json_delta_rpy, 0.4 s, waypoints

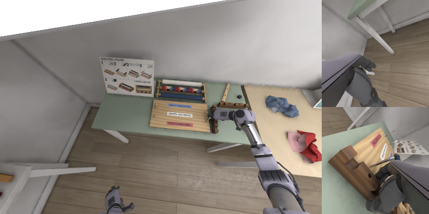R 476 -463 832, 33 -11 -94, 31 95 0, 44, tips 15 17 124, 23 76 125, 5 76 125, -11 40 66, -27 38 60. L 84 265 753, -25 5 -97, -87 -45 20, 96, tips 15 12 123, 26 -105 124, 5 -106 125, -16 -106 122, -40 -102 103. Base. Camera 224 -10 1597, 47 -7 -88, -16 -99 0

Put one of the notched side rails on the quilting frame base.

{"right": {"position": {"x": -0.1, "y": -0.1, "z": -0.1}, "rotation": {"roll": 0.0, "pitch": 0.1, "yaw": -0.4}, "grip": 0.35, "thumb": {"thumb_x": 0.0, "thumb_y": 5.2, "thumb_z": 0.0}, "index": {"index_x": -0.1, "index_y": -6.2, "index_z": 0.0}, "middle": {"middle_x": 0.0, "middle_y": -5.3, "middle_z": 0.0}, "ring": {"ring_x": 0.0, "ring_y": 0.0, "ring_z": 0.3}}, "left": {"position": {"x": 0.0, "y": 0.2, "z": 0.3}, "rotation": {"roll": 0.0, "pitch": -0.2, "yaw": 0.0}}, "base": {"forward": -0.2, "left": 0.0, "turn_left": 0.0}}
